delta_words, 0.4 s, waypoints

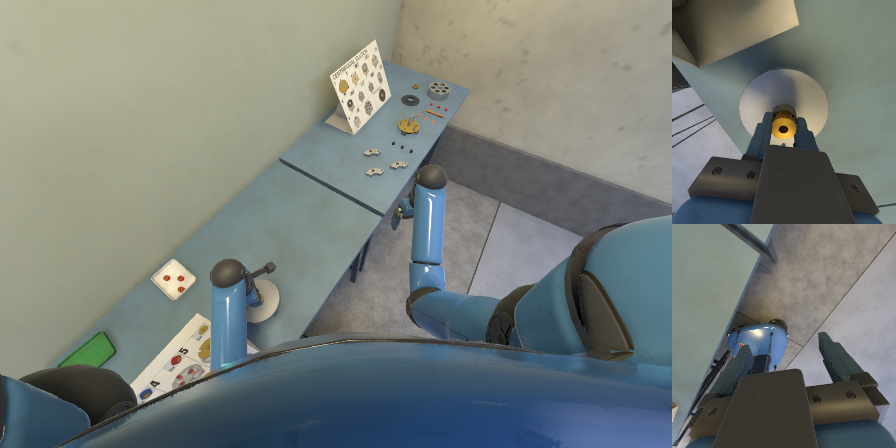R 246 715 425, 0 100 0, 99 0 17, 94. L -255 791 196, 0 100 0, -42 0 91, 33. Base. Camera 895, 0 86 51, 100 0 0

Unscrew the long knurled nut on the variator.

R right 0 L right 1 ccw 50 open 11 B500500500
